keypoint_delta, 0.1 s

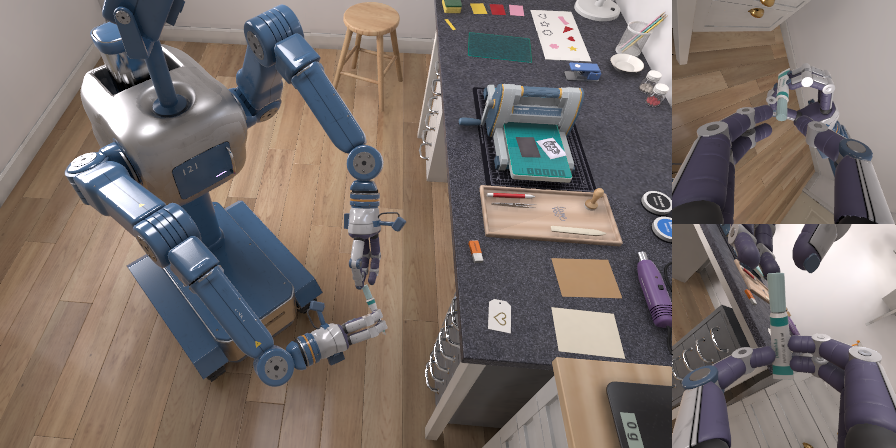R 93 894 450, 89 4 45, 26 -85 -45, 12, tips 0 -17 129, 12 12 130, -12 13 130. L 58 847 512, -1 70 -71, -38 -66 -65, 25, tips 0 22 145, 12 -20 146, -12 -21 147. Camera 1002, 0 79 61, 100 0 0

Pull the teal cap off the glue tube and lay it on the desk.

R500500500504489495497510506t500517489i500487492m500485492 L506509490498496496501502502t500500500i500500500m500500500
